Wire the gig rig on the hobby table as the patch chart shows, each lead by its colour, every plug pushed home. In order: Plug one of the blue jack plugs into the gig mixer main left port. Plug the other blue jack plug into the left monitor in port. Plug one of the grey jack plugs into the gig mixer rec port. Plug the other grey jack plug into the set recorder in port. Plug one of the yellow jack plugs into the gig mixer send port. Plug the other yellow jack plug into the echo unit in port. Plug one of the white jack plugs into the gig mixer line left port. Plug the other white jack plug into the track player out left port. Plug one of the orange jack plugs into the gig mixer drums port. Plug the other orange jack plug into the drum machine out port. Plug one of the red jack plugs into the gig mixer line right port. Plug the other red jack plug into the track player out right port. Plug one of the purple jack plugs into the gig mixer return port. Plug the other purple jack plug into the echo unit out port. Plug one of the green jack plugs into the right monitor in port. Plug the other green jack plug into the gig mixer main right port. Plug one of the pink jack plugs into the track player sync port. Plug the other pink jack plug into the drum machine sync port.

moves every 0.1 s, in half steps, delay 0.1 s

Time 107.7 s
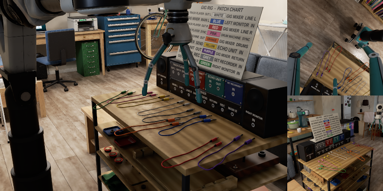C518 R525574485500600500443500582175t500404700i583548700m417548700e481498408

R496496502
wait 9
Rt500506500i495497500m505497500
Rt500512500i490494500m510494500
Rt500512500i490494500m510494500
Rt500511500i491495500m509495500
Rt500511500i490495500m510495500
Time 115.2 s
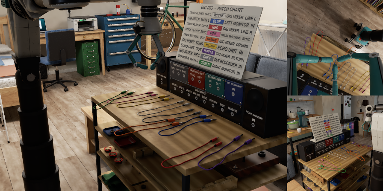C518 R506574534500600500452500588016t500486667i512507667m488507667e454498462

R496522502e496508500
R496540502e496522500
R499556503e496530500
R499562503e496536500
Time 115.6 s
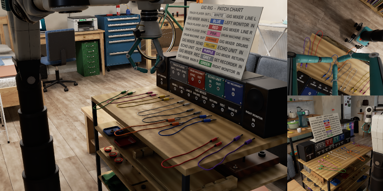C518 R506580534500600500452500588016t500486667i512507667m488507667e454502462

R499562503e496538500
R496556502e496540500
R496552502e496536500
R497546504e496532500
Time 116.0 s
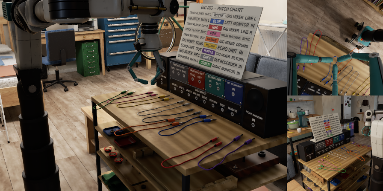C518 R506590534500600500452500588016t500486667i512507667m488507667e454509462

R497548504e496530502
R497548504e496530502
R496542502e495524503
R496526502e492512502
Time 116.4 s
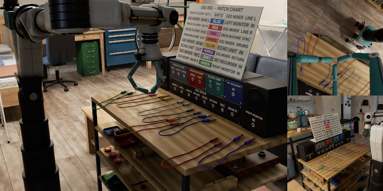C518 R506598534500600500452500588016t500486667i512507667m488507667e454515463

Re491500500
hold
hold
hold
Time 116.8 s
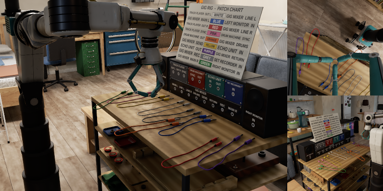C518 R506599534500600500452500588016t500486667i512507667m488507667e454515463

hold
R497500508503500501500
R492504520506500504500
R487506536513498507500
R479510556521498510500
R473510574530498514500
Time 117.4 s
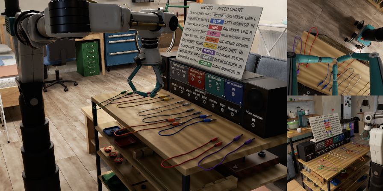C518 R504600539497600506451493587016t500486667i512507667m488507667e455518463

R464508597539498516500
R459502618547498521500
R455494635556498525500
R452480652562500529500
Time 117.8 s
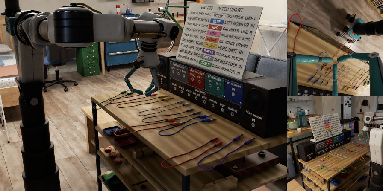C518 R498601555488596525452472583016t500486667i512507667m488507667e457526463

R452466666568502533500
R453446677573504537500e530586519
R458428681577506541500e536590531
R468408683579510545500e537590537
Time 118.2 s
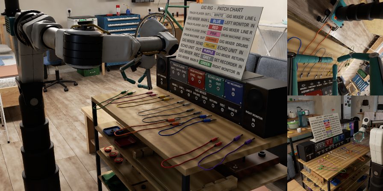C518 R489595583472576558462435566016t500486667i513507667m487507667e463542467

R477394680580512551500e539594545
R491382675579516554500e543596559
R507374672577518558500e547596570
R526372671571522560500e550594585
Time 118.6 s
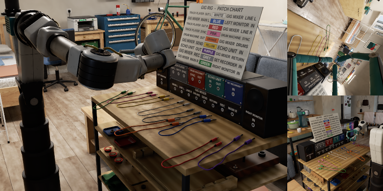C518 R485572618460528587492404528016t500486667i513507667m487507667e471558477

R543374673566528558500e553590599
R556384676555534551500e556574610
R560402676540540538500e558556614
R554422668524542521500e556536615
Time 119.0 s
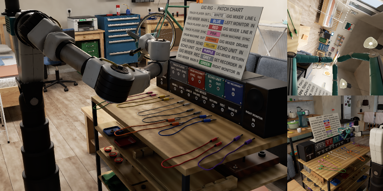C518 R493552643469491595520402497016t500486667i513507667m487507667e481570495

R542444658508542507500e553518608
R527462646493540495500e550500602
R510480634479538486500e549484596
R493496623469534478500e546472595
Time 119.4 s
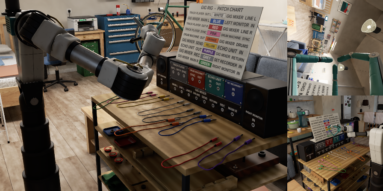C518 R502542672493486599521403488016t500486667i513507667m487507667e490571513

R473516610458526470500e545460592
R457536596451520465500e542450591
R444552580443512459500e538440588
R433564563437506456500e535434586
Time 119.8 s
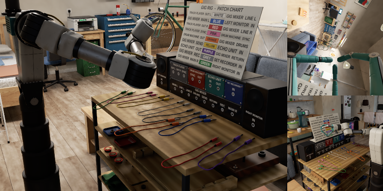C518 R499547687504507600506400506016t500486667i513507667m487507667e497564529

R425570543433500451500e530426586
R423578521429494449500e526422581
R426580500425490446500e521418577
R434580480425486446500e515420573
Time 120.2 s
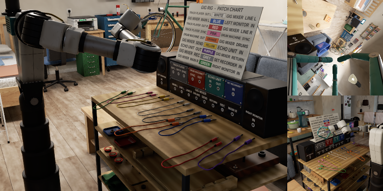C518 R488561693510540591480411541016t500486667i513507667m487507667e501553543

R442574462425484446500e510420569
R451568449427480445500e506420564
R464558438430480446500e502422557
R472548431432480450500e500424552
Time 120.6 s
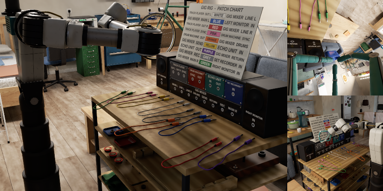C518 R480575686519568571452444567016t500486667i513507667m487507667e503541554

R482538429436480454500e497434547
R489528429440482457500e495440543
R496518430446484460500
R499508437452486464500
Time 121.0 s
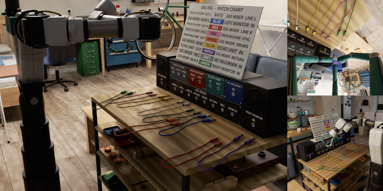C518 R479583671534582545433488573016t500486667i513507667m487507667e502531562

R500504444458488470500
R501500454465490475500
R503498462472492481500e494476514
R502496474479494486500e495486512
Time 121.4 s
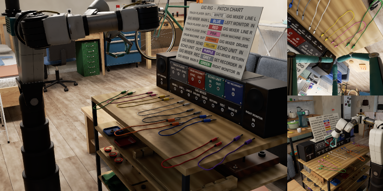C518 R480584662545584530428514568016t500486667i513507667m487507667e501524566

R501498484
R498498492
R498498496496500497500
R497498499
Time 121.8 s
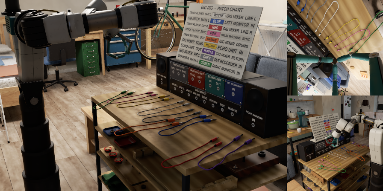C518 R481583659547584527428520566016t500486667i513507667m487507667e500523567

hold
hold
Ri493497503
Ri491495499
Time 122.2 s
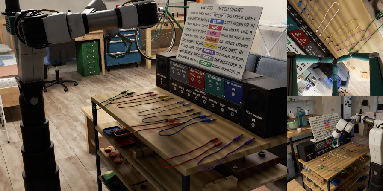C518 R481583659548584526428521566015t500486667i511506668m487507667e500523567

Ri488493492
Ri488493491
Ri489494491
Ri489494490
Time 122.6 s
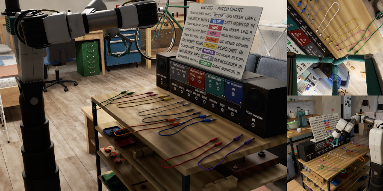C518 R481583659548584526428521566008t500486667i498499661m487507667e500523567

Ri490494490
Ri490494489
Ri491495489
Ri492495488
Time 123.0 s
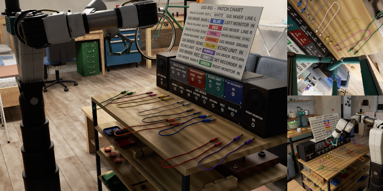C518 R481583659548584526428521566019t500486667i483490646m487507667e500523567

Ri492496490
Ri493496492
Ri493496494
Ri493496494
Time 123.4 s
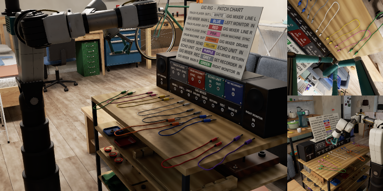C518 R481583659548584526428521566026t500486667i475486635m487507667e500523567

R503502496i493496494
R514508488501502502500i494496493
R533522472499504503500i494496493
R557536453499508503500i495497494
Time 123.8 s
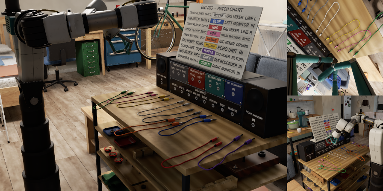C518 R482584658548584526428520567032t500486667i466480627m487507667e501524564

R576550439497510504500
R589556428498510505500
R594560421498510505500
R595562418498510505500
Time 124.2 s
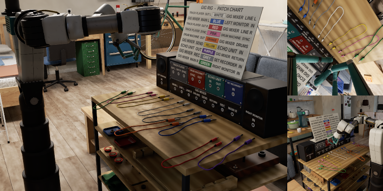C518 R495593648547586523431519570035t500486667i462478622m487507667e503530548

R594562416498512505500
R594564416498512505500e490530393
R594562416498512505500e486526397
R595562418497512504500e483524401
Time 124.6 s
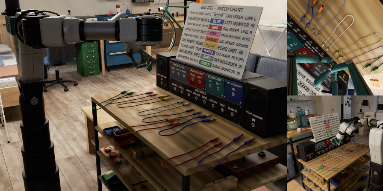C518 R513605633545588518436517575035t500486667i462478622m487507667e502536531

R592562417497510504500e480526407
R594562416497510504500e478524417
R594562416498512505500e477522424
R595562418498512505500e477518429
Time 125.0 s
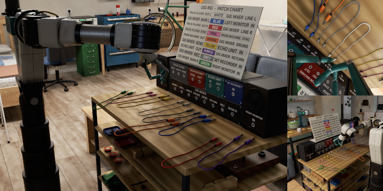C518 R526614621543589515439517578035t500486667i462478622m487507667e499539518

R596562420498512505500e479518441
R600560424499510503500e483518457
R601556430499510503500e487516471
R603552438499510503500e493516486
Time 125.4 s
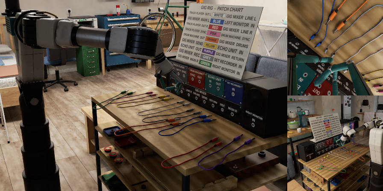C518 R543624608541590512444515581035t500486667i462478622m487507667e496542510

R593544448499510503500e496512493
R572534461499508503500
R546522476
R523510488
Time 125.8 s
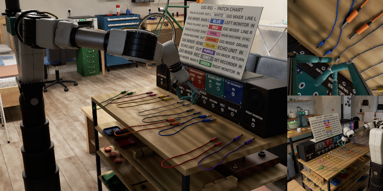C518 R557632599540591509448515584035t500486667i462478622m487507667e496544510

hold
hold
hold
hold
hold
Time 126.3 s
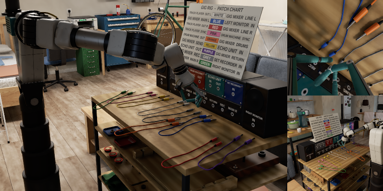C518 R559633598540591509448515584035t500486667i462478622m487507667e496544510

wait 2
R497512499
R498530496
R501550493
R501558493
R503552496
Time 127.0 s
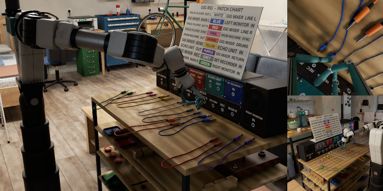C518 R560640597540591509448515584035t500486667i462478622m487507667e496547510

R504540498500500500500
R504526503
R504516503
hold
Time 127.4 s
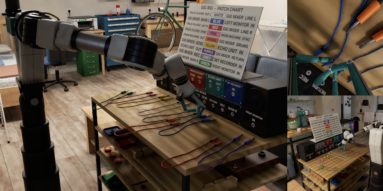C518 R561645597540591508448515584035t500486667i462478622m487507667e496550512

hold
hold
hold
hold
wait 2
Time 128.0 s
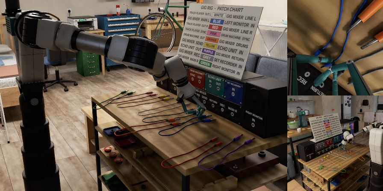C518 R561646597540591509448515584035t500486667i462478622m487507667e496550512

Rt500502502m503499502
hold
Rt500502502
Rt500502502m503498502
Rt500502502
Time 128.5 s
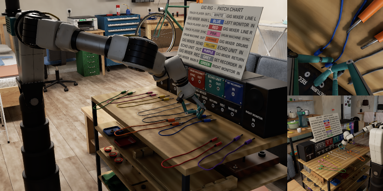C518 R561646597540591509448515584032t500488670i462478622m490506669e496550512

Rt500502502
Rt500502502m502498502
Rt500502502m502497501
Rt500502502
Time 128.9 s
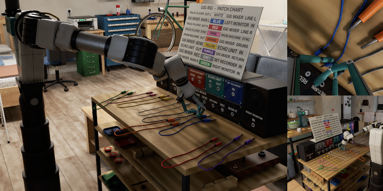C518 R561646597540591509448515584029t500489672i462478622m492505672e496550512

Rt500502502
hold
Rt500502502
Rt500502501m502498499
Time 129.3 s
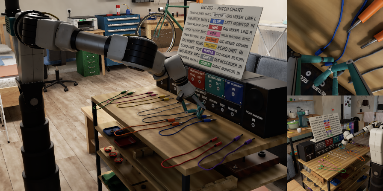C518 R561645597540591509448515584029t500490674i462478622m493504673e496550512

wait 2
Rm502497499
hold
R496504502
R496498502
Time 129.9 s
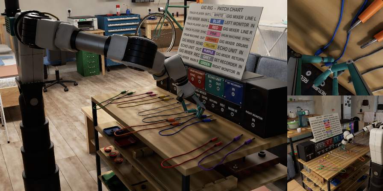C518 R561645597540591508448515584028t500490674i462478622m493504673e496550512

R496490502
R499476498t500502500
R502460490t500502499
R506448472500498500500e492472471
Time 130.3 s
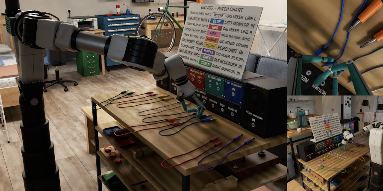C518 R561643597540591509448515584029t500490675i462478622m493504673e496548511

R514448448500496500500m501498499e483470453
R517444433500494500500e477468442
R511428434500492500500e477464442
R500402448498492501500
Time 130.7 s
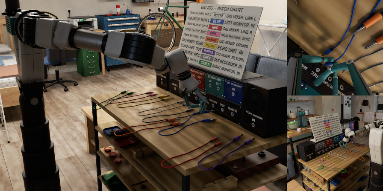C518 R564634588539591510446515583029t500490675i462478622m493505673e493543503

R488378463498492501500
R479362477498492501500
R475354481498492501500
R473356487498490501500
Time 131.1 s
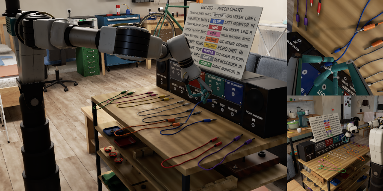C518 R562613583539591511442515580029t500490675i462478622m493505673e489536495

R471364497498490501500e486456478
R464388514498490501500e492460493
R453424544498492501500
R442464575498492501500
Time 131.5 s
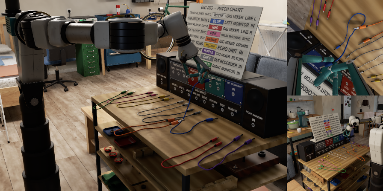C518 R558596583538591513438515577029t500490675i462478622m493505673e488529493

R435496601498492501500
R428514615498492501500
R426522623498490501500e542500577
R424526624498490501500e538504584
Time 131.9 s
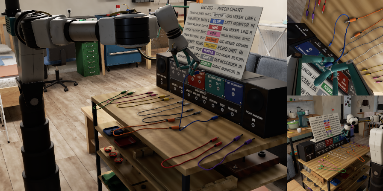C518 R546595601537592514434516574029t500490675i462478622m493505673e494529503

R424528624498490501500e537504591
R424528624500492500500e534510593
R422526625500492500500e531508601
R424528624500492500500e528510607
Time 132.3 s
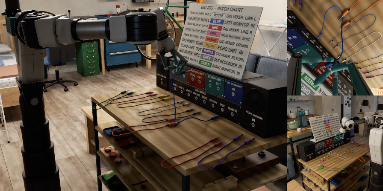C518 R534600621536592515431516570029t500490675i462478622m493505673e500529520

R424530624500490500500e522512605
R429540620500490500500
R437552613500490500500
R446570606500490500500
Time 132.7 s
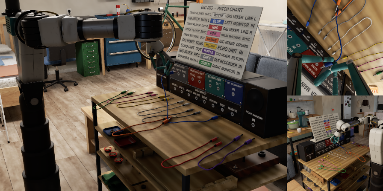C518 R523607641535592516427517566029t500490675i462478622m493505673e503532538

R454586600500492500500
R461596596500492500500
R462602593500492500500e490560590
R469600588502490499500e486556588
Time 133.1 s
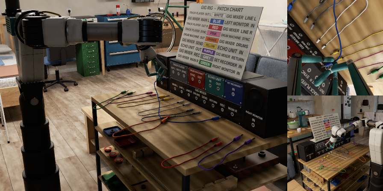C518 R517622657534593517424517563028t500490675i462478622m493505673e503541555

R478590581502492499500
R495572570502494499500
R515548555
R533528544
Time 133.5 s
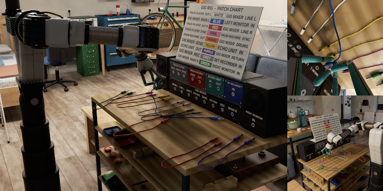C518 R515635669533593518422517560028t500490675i462478622m493505673e500548567

R545514535
R544508529
R536504522
R523502515
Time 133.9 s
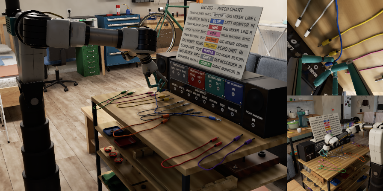C518 R522637674533592518422516560028t500490675i462478622m493505673e499549571

hold
R505498504
R501498502
hold
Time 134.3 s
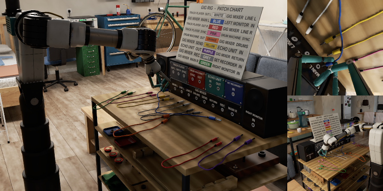C518 R524638675533592519422516560028t500490675i462478622m493505673e498550572

R497498499499500498500
hold
hold
hold
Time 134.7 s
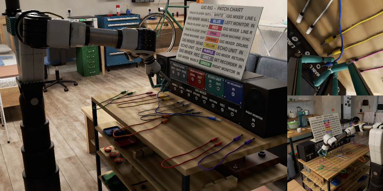C518 R524638675534592518422517560028t500490675i462478622m493505673e498550572

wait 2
R501498502502502499500
R504498503504504498500
R509498504506506495500
R512498505508508494500
R512498505
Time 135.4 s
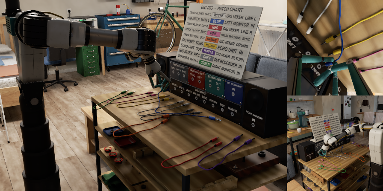C518 R526638675536591520423517562028t500490675i462478622m493505673e498551572

R509498504504506495500
R507498505
R505498506
R508498507
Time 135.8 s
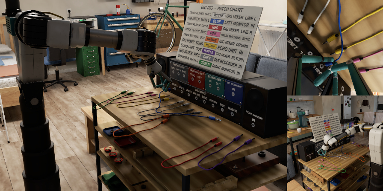C518 R528638676538590521426517565028t500490675i462478622m493505673e498551572

R508498507
R507498505
hold
R501496502
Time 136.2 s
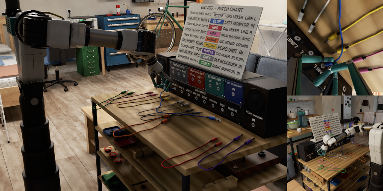C518 R529638677538590521426517565028t500490675i462478622m493505673e498551573

hold
hold
R501498502
R505498504
R508498507
